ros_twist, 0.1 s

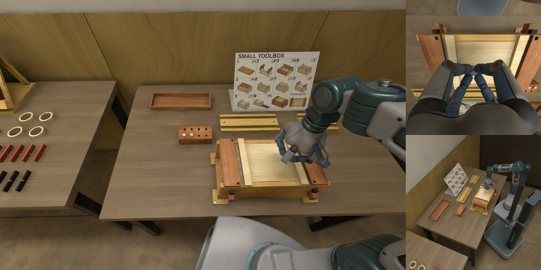R 387 38 1025, 1 1 -100, 37 93 1, 12, tips 0 -15 156, 16 0 157, 0 16 156, -16 0 157. Base. Head 22 54. Camera 8 190 1545, 54 22 -81, 37 -93 0

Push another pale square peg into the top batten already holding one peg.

twist: {linear: {x: -0.052, y: -0.231, z: 0.003}, angular: {x: 0.00, y: 0.00, z: 0.00}}
gripper: {position: 0.000}
thumb: {thumb_x: 0.000, thumb_y: 0.000, thumb_z: 0.000}
index: {index_x: 0.000, index_y: 0.000, index_z: 0.000}
middle: {middle_x: 0.000, middle_y: 0.000, middle_z: 0.000}
ring: {ring_x: 0.000, ring_y: 0.000, ring_z: 0.000}
cmd_vel: {linear: {x: 0.000, y: 0.000}, angular: {z: 0.00}}
head: {pan: 0.00, tilt: 0.00}
